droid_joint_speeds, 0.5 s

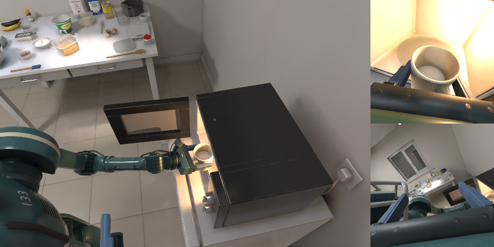R joints 80 38 -14 117 -57 67 20, 290 -83 1500, -2 100 -7, 96 0 -29, 110. L joints 7 21 -15 106 -17 -48 40, 575 272 976, 92 16 -35, 17 -99 0, 78. Torso joints 491. Camera 443 -178 1780, 9 61 -78, 98 -19 -4

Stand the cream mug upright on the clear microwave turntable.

[0.00, 0.00, 0.00, 0.00, 0.00, 0.00, 0.00, 0.00, 0.57, -0.05, -0.10, -0.78, 0.16, 0.28, -0.06, 0.38, 0.001]
